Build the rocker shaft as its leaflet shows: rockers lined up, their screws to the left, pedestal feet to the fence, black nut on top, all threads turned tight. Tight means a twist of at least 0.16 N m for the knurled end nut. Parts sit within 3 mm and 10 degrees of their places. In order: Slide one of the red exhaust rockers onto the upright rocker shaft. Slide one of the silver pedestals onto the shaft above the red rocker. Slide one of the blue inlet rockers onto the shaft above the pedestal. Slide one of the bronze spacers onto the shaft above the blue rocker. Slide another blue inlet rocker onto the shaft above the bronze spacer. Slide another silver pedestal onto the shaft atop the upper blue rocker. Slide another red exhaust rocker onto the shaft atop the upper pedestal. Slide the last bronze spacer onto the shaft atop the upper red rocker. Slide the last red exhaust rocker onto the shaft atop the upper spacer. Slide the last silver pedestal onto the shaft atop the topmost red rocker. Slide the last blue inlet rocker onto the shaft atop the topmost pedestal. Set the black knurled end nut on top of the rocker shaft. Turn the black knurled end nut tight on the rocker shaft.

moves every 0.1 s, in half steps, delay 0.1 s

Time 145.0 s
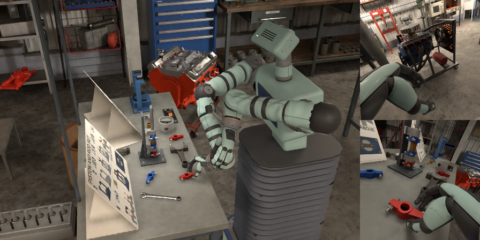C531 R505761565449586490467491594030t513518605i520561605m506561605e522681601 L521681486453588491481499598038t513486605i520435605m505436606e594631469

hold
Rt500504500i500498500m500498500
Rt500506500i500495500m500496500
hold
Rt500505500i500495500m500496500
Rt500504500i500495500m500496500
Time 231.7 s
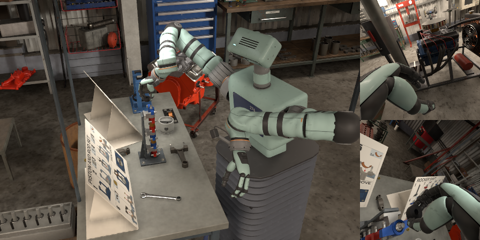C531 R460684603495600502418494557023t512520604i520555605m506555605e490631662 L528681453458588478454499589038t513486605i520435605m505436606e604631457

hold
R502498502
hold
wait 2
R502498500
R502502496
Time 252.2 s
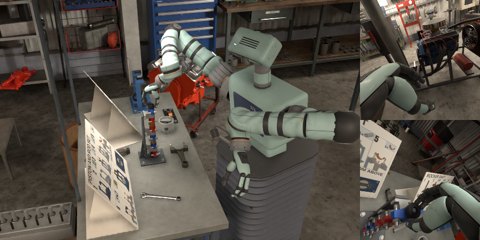C531 R463692602499600501412499548030t513518605i520560605m505561605e489634663 L528681453458588478454499589038t513486605i520435605m505436606e604631457

hold
Ri500501500
Rt499505500i500495500m500496501
R500498500i500493500
Rt500505500i500494500m500495500
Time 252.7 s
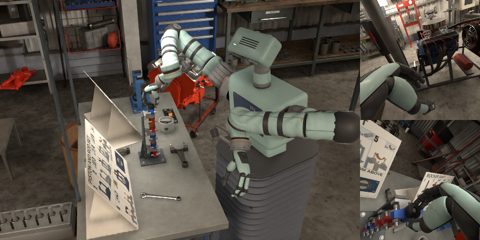C531 R463692602499600500412499548027t513520605i520559606m505560605e489634663 L528680453457588478454500589038t513486605i520435605m505436606e604631457

Rt500501500i500500499m500494500
Rm500494499
hold
Rt501511498i499492499
Rt502520494i499488498m500493497
R506498500i499489498
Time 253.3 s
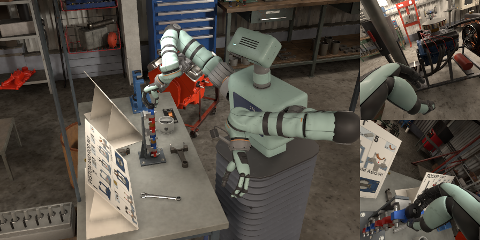C531 R463692602499600501412499548024t512520605i520558605m505554606e489634663 L528681453458588478454500589038t513486605i520435605m505436606e604631457

R512500496t503521493i499489497m499492496
R516500493500504500500t503520493i498487496m499491495
R512498494500518498500t503521493i497484495m499488494
R510498494500532498500t503521493i497480494m500486494
R508498494500536500500t504522492m500485494
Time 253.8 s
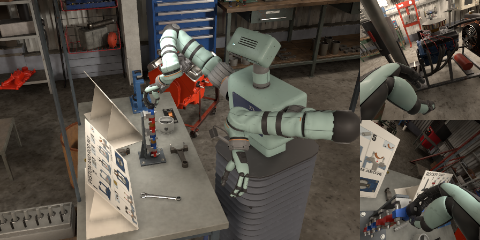C531 R464692601499600500415499553020t511525603i521560606m505556605e488633661 L528680453458588478454500589038t513486605i520435605m505436606e604631457

R508498494500536500500t506521492
R508498494500538500500t508521492i495480494m499484493
R506498494500538498500
R506498494500536498500
R506498494500536500500t512521492m500483493
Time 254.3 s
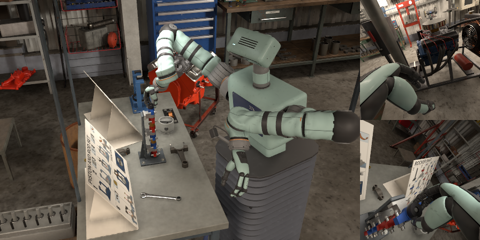C531 R463692601499600500438499579019t507526603i522559606m505557605e485631653 L528680453458588478454500589038t513486605i520435605m505436606e604631457

R506498494500538500500
R502496492500538500500
R500496492500538500500t513520493i496479493m500487495
R500496492500538500500
R498496492500536500500
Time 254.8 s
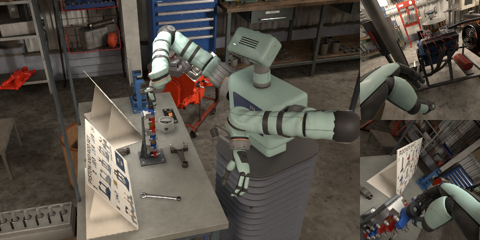C531 R464693601500600501469499595016t506527603i521559606m505554605e483631647 L528680453458588478454500589038t513486605i520435605m505436606e604631457

R498496492500532500500t516520492m500487494
hold
hold
hold
hold
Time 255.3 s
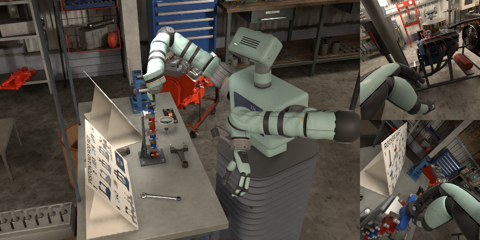C531 R464693601501600501489499599013t507529603i519558606m505551604e481631645 L529680453457588478454500589038t513486605i520435605m505436606e604631457

Rt516519492i498479492m499491495
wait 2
R498496500t511511496i499487496m500495498
R502496506t502502500i500497500m501500501
R500496506t499500500i500501501m501504502
Rt499499500i500502500m500505501
Rt501499500i500503500m500505501
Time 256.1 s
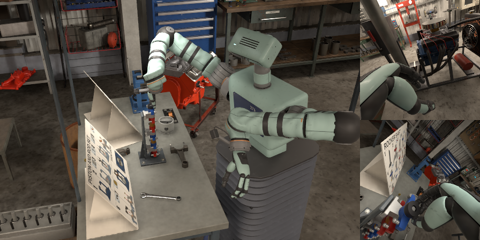C531 R464693601500600501489499599014t506527603i519559606m505549604e482631646 L528681452458588478454499589038t513486605i520435605m505436606e604631457

Rt501498499i500503499m500504500
R498498504t503491501i500507500m500509501
R494498504t506487501m501510501
R492496502t509486501i501503500m501509501
R494496502i501500499
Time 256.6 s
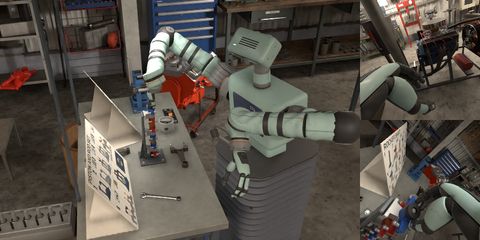C531 R464693602500600501489499599031t507519604i519565606m505559605e482631647 L528681453458588478454499589038t513486605i520435605m505436606e604631457

R498498502t503498500
R500498502t500502500i500499500
hold
hold
hold
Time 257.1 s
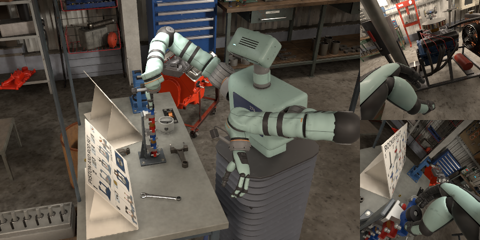C531 R462692602500600501490499599038t513513604i520565606m505564605e482631647 L528681453458588478454499589038t513486605i520435605m505436606e604631457

hold
R500498500
R500498498
R500498500
hold
R502498502
Rt499502501i500497500m500497500
Rt499505501i500495500m500495500
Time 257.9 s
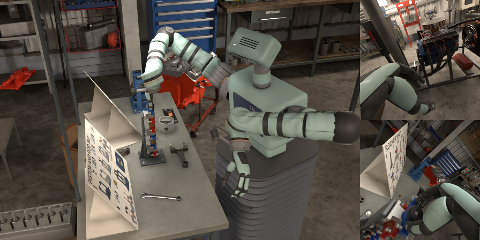C531 R462693601500600501489499599038t513513604i520565606m506564605e482631646 L528681453458588478454499589038t513486605i520435605m505436606e604631457

Ri500495500
Rt500505500i500494500m500495500
Ri500494500m500495500
Rt500501500i500494500m500495500
Ri500494500m500495500
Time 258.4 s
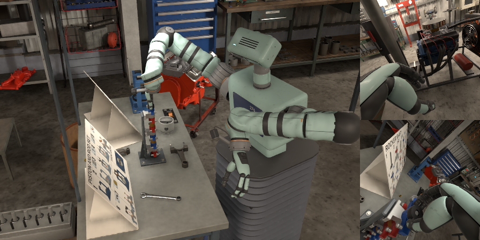C531 R462693601500600501489499599026t512518605i520556606m505557605e482631646 L528681453458588478454499589038t513486605i520435605m505436606e604631457

Rt500502500i500498500m500499500
Rt501513497i499495498m500496498
Rt502524493i499491496m499492496
Rt503530489i498487495m499488494
R502496496
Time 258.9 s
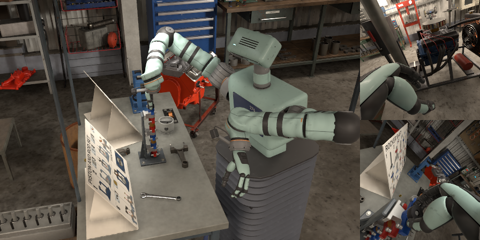C531 R462693601500600501489499599022t512519605i520554605m505555605e482631646 L528681453458588478454499589038t513486605i520435605m505436606e604631457

R504496490500504500500t503528490i498487496m500488495
R502496492500516500500t503526491i498485495m500486495
R502496492500530500500m500485494
R502496492500536500500
R500496494498536500500
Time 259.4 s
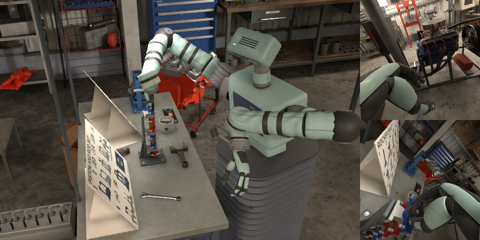C531 R462693600500600501505499600021t510523604i522555606m506558606e480632644 L528680453458588478454500589038t513486605i520435605m505436606e604631457

R500496494498536502500t507523492m499482493e496504492
R502496496500534502500
R502496494500522500500t511522492i496484494m498481492
Rt513523492
R504496494
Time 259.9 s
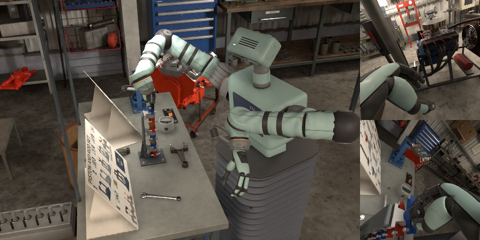C531 R461693601500600501531499595020t505524603i522554605m506559606e479633643 L528680453458588478454500589038t513486605i520435605m505436606e604632457

Rt515523492m499480492
hold
Rt516523491i496484494
R504496498500500500500
Rt517524491
R502496496
hold
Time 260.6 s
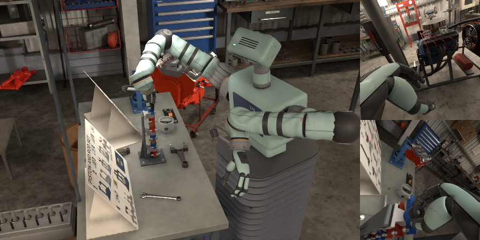C531 R461693601500600501529499596020t513524604i521553605m505558606e479633643 L528681453458588478454500589038t513486605i520435605m505436606e604632457

Rt507522491m500481491
Rt498516494m500481491
Rt491511495i498490496m500486494
Rm499487495
Rt493508497i498492497
